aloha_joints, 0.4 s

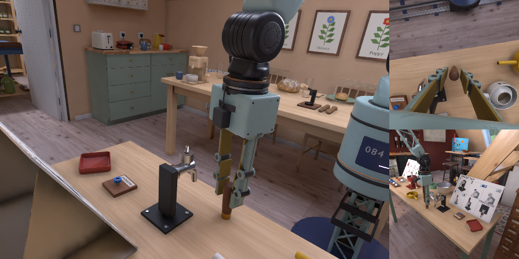R joints 16 47 103 0 30 0, 782 -209 77, 0 0 -100, 27 96 0, 43. Torso joints 156. Camera 1210 48 421, -69 -62 -37, -68 73 7
[0.271, 0.813, 1.797, 0.000, 0.530, 0.006, 0.25, 0.156]

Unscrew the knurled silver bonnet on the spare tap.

[0.271, 0.804, 1.797, 0.000, 0.540, 0.057, 0.26, 0.156]
